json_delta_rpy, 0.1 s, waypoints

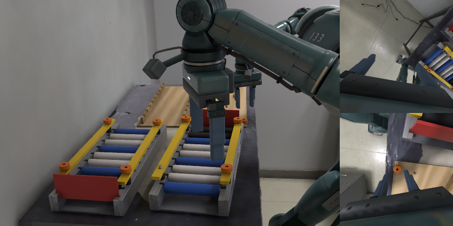R 289 -347 87, -1 0 -100, 94 34 0, 41. L 355 459 310, -1 0 -100, 35 -93 0, 110. Base. Camera 294 1087 590, 18 -92 -35, -98 -17 -6

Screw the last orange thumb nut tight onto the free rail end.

{"right": {"position": {"x": -0.8, "y": -4.6, "z": -26.6}, "rotation": {"roll": -0.3, "pitch": 0.0, "yaw": 0.9}}, "left": {"position": {"x": 0.1, "y": -0.7, "z": -0.5}}, "base": {"forward": 0.1, "left": -0.3, "turn_left": 0.0}}
